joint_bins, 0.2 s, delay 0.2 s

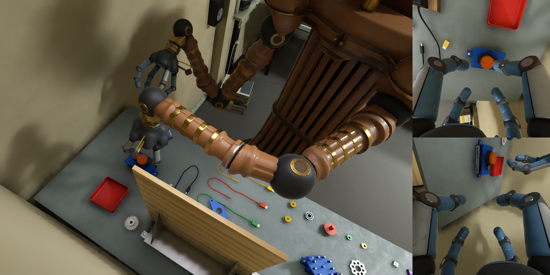R joints 43 16 4 140 50 -116 14, 553 -446 210, 76 23 -62, 64 -45 62, 90, tips 0 -55 179, 55 0 179, 0 55 179, -55 0 179. L joints 0 91 -90 76 86 -82 -115, 706 -226 173, 11 -12 -99, 97 -19 13, 75, tips 0 47 179, 47 0 179, 0 -47 179, -47 0 179. Torso joints 283. Base. Camera 883 231 965, -41 -39 -83, -77 63 9

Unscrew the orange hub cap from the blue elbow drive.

128 128 128 128 128 128 128 118 128 128 128 128 128 128 128 128 128 128 128 128 107 125 127 87 131 119 90 98 128 128 128 128 128 128 128 128 128 128 128 128 128 128 128 128
